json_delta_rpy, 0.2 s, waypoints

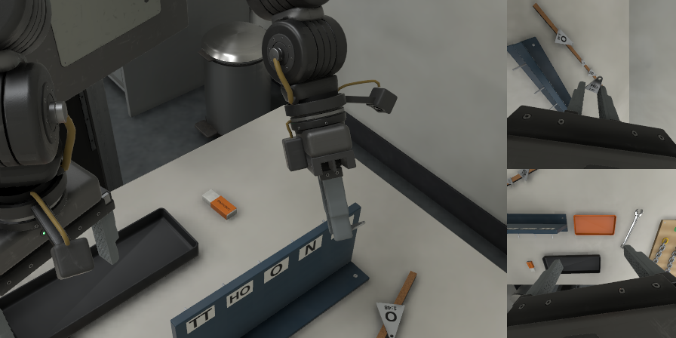R 501 -395 262, 0 0 -100, 0 -100 0, 110. L 634 -108 190, 52 -32 -79, 53 -60 59, 23. Base. Camera 850 -551 750, -44 57 -70, 79 62 1

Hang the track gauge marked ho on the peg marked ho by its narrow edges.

{"right": {"position": {"x": 0.5, "y": -0.1, "z": -0.1}, "rotation": {"roll": 0.0, "pitch": -0.1, "yaw": 0.0}}, "left": {"position": {"x": 0.6, "y": 0.1, "z": -0.2}, "grip": 0.18}, "base": {"forward": -25.8, "left": 0.0, "turn_left": 0.0}}
